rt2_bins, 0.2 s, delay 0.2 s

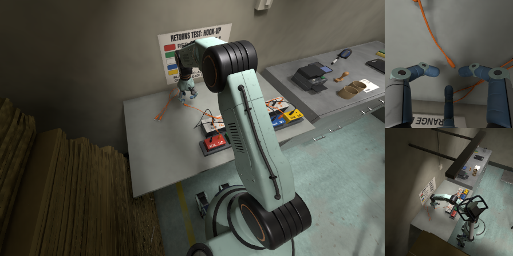R 603 43 928, 0 0 -100, 36 93 0, 41, tips 0 -28 133, 24 14 133, -25 14 132. Base. Camera 39 188 1503, 51 -17 -85, -31 -95 0

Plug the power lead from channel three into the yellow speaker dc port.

0 124 124 116 127 126 126 199 128 132 128 125 126 128 131 126 128 128 128 128
